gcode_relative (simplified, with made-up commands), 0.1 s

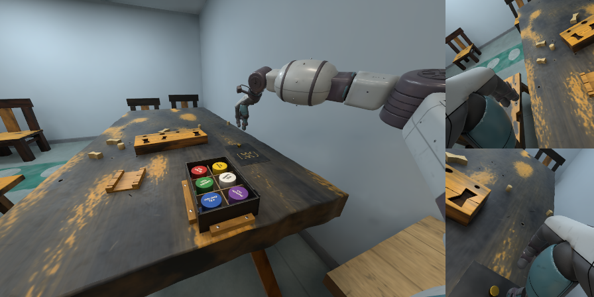R 830 -571 1114, 0 0 -100, 96 -26 0, 20, tips 21 30 153, 23 87 155, 8 54 93. L 649 251 1286, 0 0 -100, -100 0 0, 119, tips 21 14 152, 30 -130 154, 6 -130 154. Base. Head -34 24. Camera 239 -51 1323, 76 -51 -41, -56 -83 0

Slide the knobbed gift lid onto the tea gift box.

T1 G91 G1 X0.0 Y-0.1 Z-17.7
